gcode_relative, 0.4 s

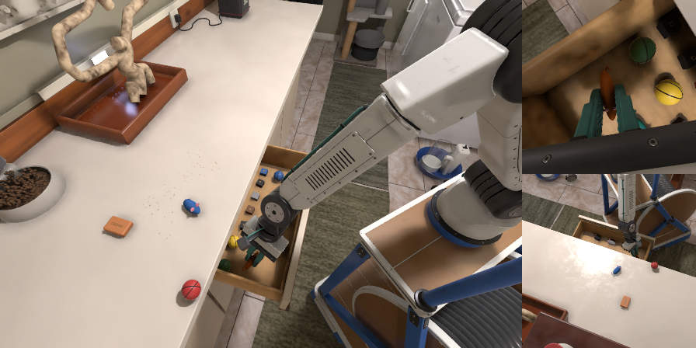R 422 563 810, -8 40 -91, 91 41 10, 16. Camera 227 644 1476, 53 -29 -80, -46 -89 1

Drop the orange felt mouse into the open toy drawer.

G91 G1 X2.1 Y12.2 Z-39.3 A0.3 B-0.2 C0.0 S44.2
